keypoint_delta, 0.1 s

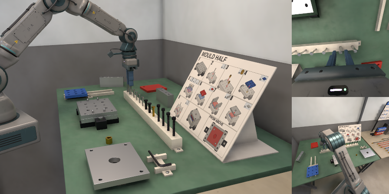R -84 318 1309, 0 100 0, -32 0 95, 26. Base. Camera 1263, -1 29 96, 100 3 0

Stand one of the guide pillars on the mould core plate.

R500517500 B500500500
